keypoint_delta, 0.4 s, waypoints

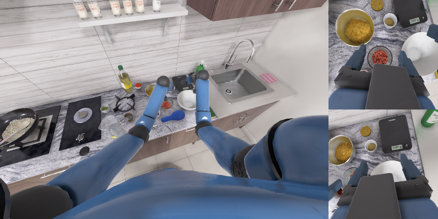R 183 599 675, -20 74 64, 95 0 31, 86. L 15 612 605, 9 81 58, 99 0 -16, 85. Base. Head -10 56. Camera 810, 0 83 56, 100 0 0

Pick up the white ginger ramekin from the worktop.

R499500500499500500499500500 L499500500499500500499501500 B556429537 E501500
